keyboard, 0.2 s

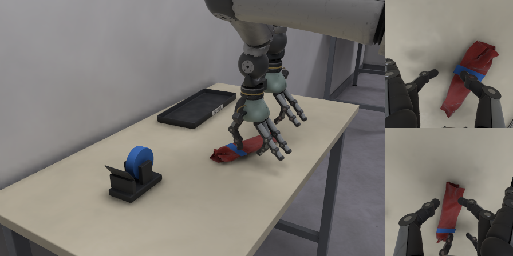R 225 439 1114, 0 100 1, 81 0 -59, 36, tips 0 -28 145, 23 102 129, 0 26 146, -23 101 131. L 150 469 968, 0 100 0, -80 0 61, 43, tips 0 31 145, 23 -101 131, 0 -29 146, -23 -100 131. Base. Camera 510, -1 39 92, 100 2 0

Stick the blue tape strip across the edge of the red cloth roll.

L> a1 f5 w1 x1
